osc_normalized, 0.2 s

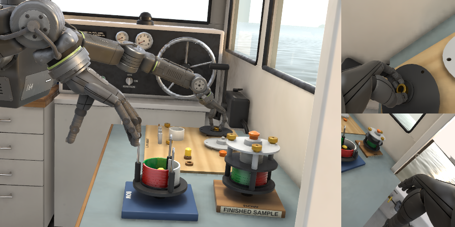R 424 -439 269, 0 0 -100, 94 34 0, 81, tips 13 -10 103, 18 89 104, 3 90 105, -11 90 102, -24 88 86. L 617 586 41, -1 0 -100, -91 -42 1, 17, tips 12 -25 104, 20 -53 105, 5 -55 105, -8 -34 51, -17 -33 46. Base. Camera 596 -1068 467, -10 97 -23, 99 12 7

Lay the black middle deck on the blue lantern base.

[0.000, 0.002, 0.001, 0.000, 0.000, 0.000, -1.00, 0.000, 0.000, 0.000, 0.000, 0.000, 0.000, 0.000, 0.000, 0.000, 0.000, 0.000, 0.000, 0.000, 0.000, 0.000, 0.013, -0.161, 0.170, 0.000, 0.000, 0.000, 0.96, 0.000, 0.000, 0.000, 0.000, 0.000, 0.000, 0.000, 0.000, 0.000, -0.003, 0.000, -0.009, -0.004, -0.001, -0.009, 0.000, 0.000, 0.000]
